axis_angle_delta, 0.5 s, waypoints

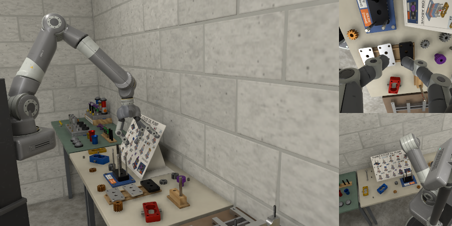R 417 -289 225, -2 -6 -100, 71 -70 3, 22, tips 0 -24 176, 30 125 157, 0 21 178, -30 122 159. Base. Camera -707 -1123 645, 86 47 -21, 48 -88 -3

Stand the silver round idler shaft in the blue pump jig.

position: -4.2 -15.5 0.3; rotation: -0.04 0.14 -0.99 33.6; gripper: 2.2; thumb: 0.0 0.0 0.0; index: 0.0 0.0 0.0; middle: 0.0 -0.1 0.0; ring: 0.0 0.4 -0.4
base: 0.0 0.0 0.0
